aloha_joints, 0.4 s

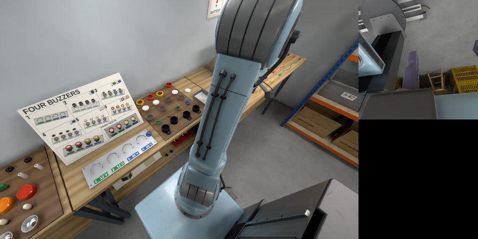R joints 60 12 -15 112 -14 65 -95, 178 -393 1042, 0 0 -100, 0 -100 0, 72. Torso joints 484. Base. Camera -1 135 1467, 49 -41 -77, -65 -76 0
[1.055, 0.214, -0.262, 1.961, -0.244, 1.143, -1.659, 1.00, 0.484, 0.000, 0.000, 0.000]

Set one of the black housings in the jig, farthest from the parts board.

[0.933, 0.168, -0.218, 2.128, -0.216, 0.993, -1.445, 0.75, 0.484, 0.000, 0.000, 0.000]
